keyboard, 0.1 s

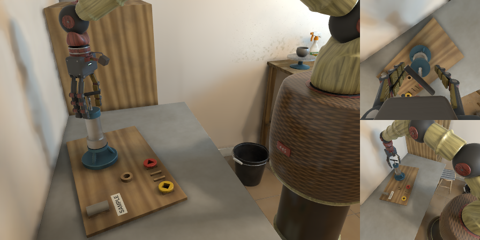R -309 364 806, -1 100 0, 25 0 97, 87. Base. Camera 1441, -1 46 89, 100 2 0

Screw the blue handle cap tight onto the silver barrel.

> q11
